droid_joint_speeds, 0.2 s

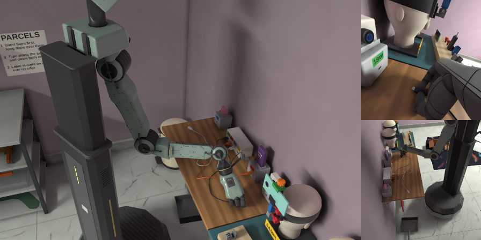R joints 58 11 83 -33 -69 82, 315 -543 -3, 23 -21 -95, -63 -77 1, 2, tips 23 39 128, 25 67 131, 8 53 82, -13 49 73. Torso joints 672. Base. Camera -644 -1002 1244, 60 53 -60, 67 -74 2

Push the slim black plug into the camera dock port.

[0.00, 0.00, 0.03, 0.01, -0.03, -0.02, 1.00, 0.000, 0.000, 0.000, 0.000, 0.000, 0.000, 0.000, 0.000, -0.010, 0.000, 0.003, -0.008, 0.000, 0.000, 0.000, 0.00]
